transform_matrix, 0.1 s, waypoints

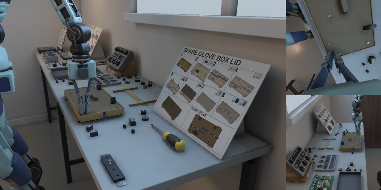R 332 -268 57, -4 -5 -100, 100 -9 -3, 7. Base. Camera 143 -1171 422, 41 85 -33, 90 -44 -1
matrix: 0.084 0.996 -0.035 0.332 0.995 -0.085 -0.047 -0.268 -0.050 -0.031 -0.998 0.057; gripper: 0.007
base: 0.000 0.000 0.000

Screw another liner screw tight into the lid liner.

matrix: 0.531 0.846 -0.038 0.331 0.845 -0.533 -0.044 -0.269 -0.057 -0.009 -0.998 0.057; gripper: 0.006
